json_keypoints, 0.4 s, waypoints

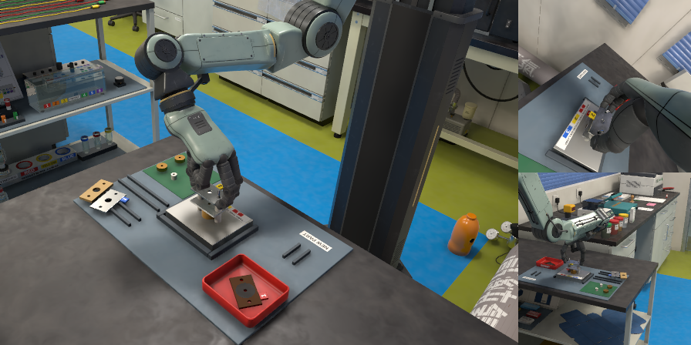R 580 10 93, 1 0 -100, -5 100 0, 63, tips 19 15 149, 31 97 150, 8 97 150, -13 51 67. Base. Camera 1066 585 641, -61 -57 -56, -71 70 8
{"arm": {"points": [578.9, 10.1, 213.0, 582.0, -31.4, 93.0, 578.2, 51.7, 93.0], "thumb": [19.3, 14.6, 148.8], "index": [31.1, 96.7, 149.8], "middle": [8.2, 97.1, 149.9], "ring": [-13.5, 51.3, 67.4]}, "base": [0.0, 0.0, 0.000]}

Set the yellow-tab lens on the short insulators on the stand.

{"arm": {"points": [578.4, 9.5, 199.6, 581.8, -23.9, 79.5, 578.7, 44.2, 79.8], "thumb": [20.2, 27.2, 147.6], "index": [29.8, 89.5, 150.1], "middle": [8.0, 90.6, 149.0], "ring": [-13.4, 50.5, 67.9]}}
